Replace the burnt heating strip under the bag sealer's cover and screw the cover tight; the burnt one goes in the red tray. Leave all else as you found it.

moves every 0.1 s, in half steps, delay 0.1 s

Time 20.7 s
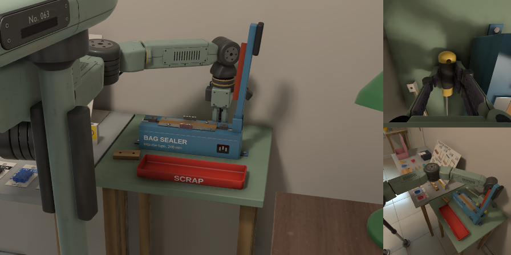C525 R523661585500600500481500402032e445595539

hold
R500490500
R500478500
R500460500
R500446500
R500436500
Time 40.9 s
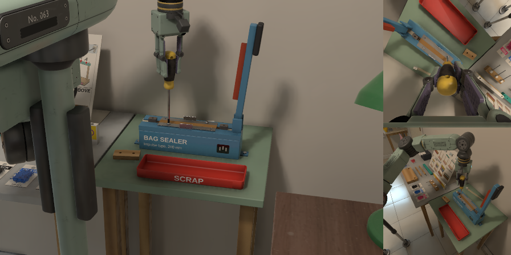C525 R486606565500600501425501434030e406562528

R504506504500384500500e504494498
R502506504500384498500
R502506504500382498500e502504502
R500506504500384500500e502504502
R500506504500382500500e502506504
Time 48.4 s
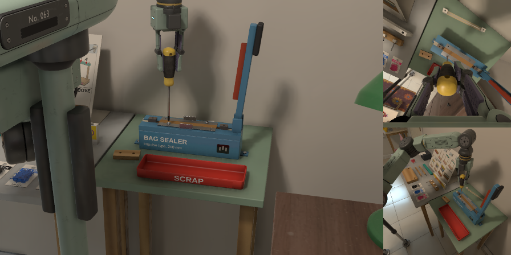C525 R485604567500600499599501512030e407565530

R504500500500614500500
R502500498500616500500
R502498498500616500500e502500500
R502500498500614500500e502492498
R502498496500616500500
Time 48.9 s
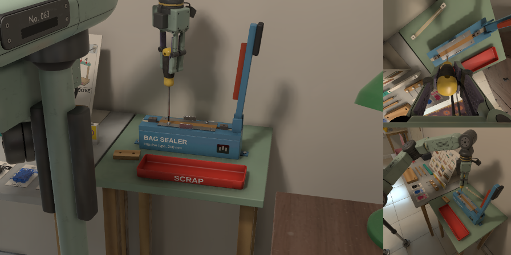C525 R486604566499600500558500418030e408568531

R502500496500614500500e496498498
R500502496500614500500
R500498496500616500500e494506500
R500500498500614500500e494494496
R498500496500618500500
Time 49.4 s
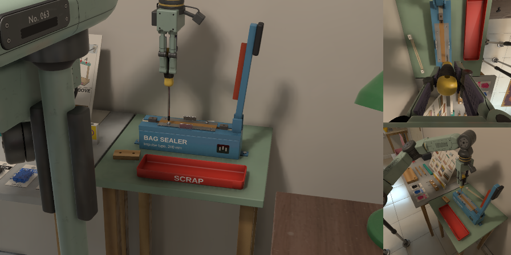C525 R486604565499600501456501410030e407569531

R496498496500618500500e494508502
R496500498500616500500e492496496
R496500500500616500500
R496498500500616500500e496498498
R498500500500616500500e496494498
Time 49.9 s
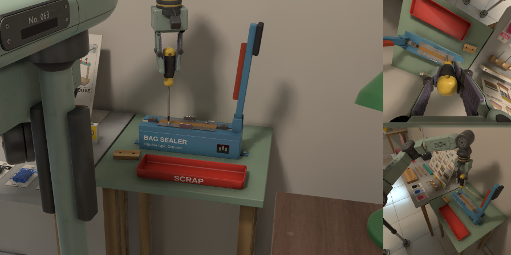C525 R485604565501600501400501497030e405569531

R496500500500608500500
R498500500500568500500
hold
hold
hold
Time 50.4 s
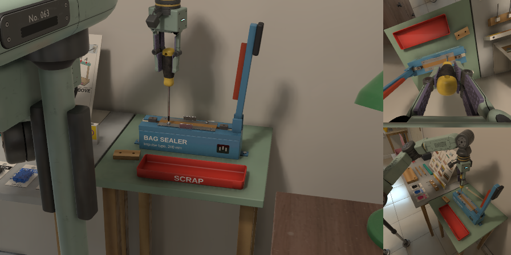C525 R485604565501600500412501547030e405571531

hold
R500510500
R500518500500494500500
R502514500500454500500
R504506500500410500500
R504506500500388500500
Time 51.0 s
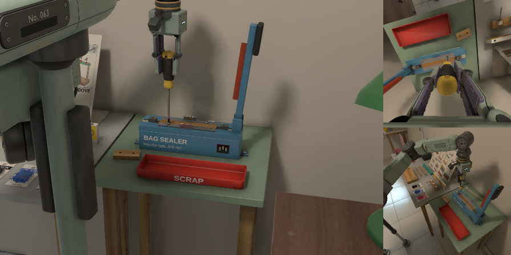C525 R485605565501600501403501525030e405569531

R504506500500384500500
R504506502500384500500
R504506502500382500500
R504506504500382500500e507464484
R504506504500384500500e506486494
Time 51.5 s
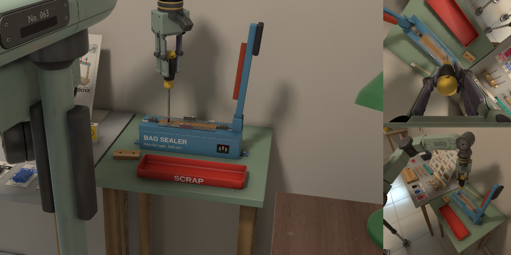C525 R486605565500600501432501427030e406561527

R502506504500382500500
R502506504500382500500e502502502
R500506504500384500500e500508504
R500506504500382500500e500504502
R498506504500382498500e498504502
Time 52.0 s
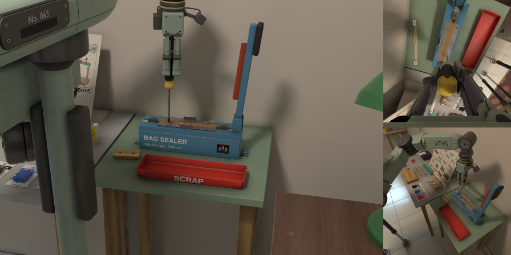C525 R487605566498600500533501405030e407560528

R498506504500384500500
R498506504500382500500e496508502
R496506502500382500500
R496506502500386500500e492506500
R496506500500382500500e492504500
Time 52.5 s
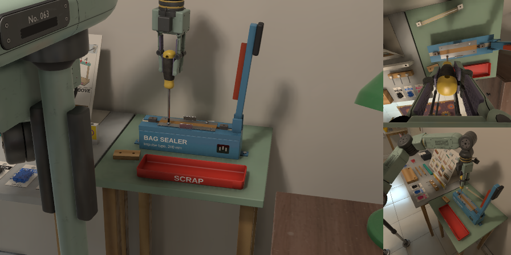C525 R486605567499600499599501484030e407560527

R496506498500382500500e492504500
R496506498500382500500e492504500
R498506498500382500500e492506500
R498504498500390500500e494506500
R500496498500430500500
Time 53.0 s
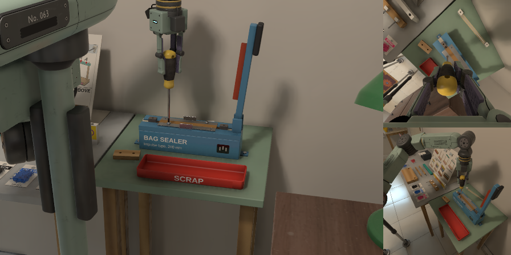C525 R485605566500600499560501580030e405561527

R500488500500484500500
R500486502500544500500
R500492502500590500500
R502500504500610500500
R504502504500616500500e508520512
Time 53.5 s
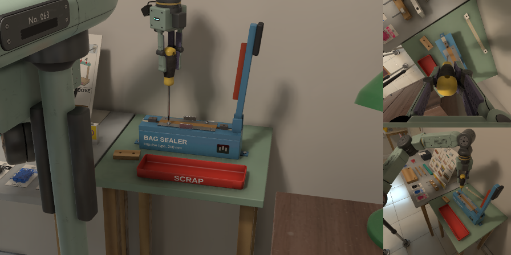C525 R485603566500600499579501562030e406564529

R504500500500614500500
R504498500500614500500
R504500500500614500500
R502502500500616502500e506508504
R502500498500614502500e504498500
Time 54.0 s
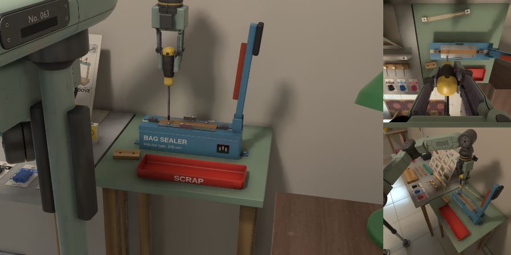C525 R486604567499600499592500460030e408568531

R502498496500616500500
R502500496500616500500e496498498
R502502498500614500500e496494496
R500498496500614500500
R500498496500614500500e496498498
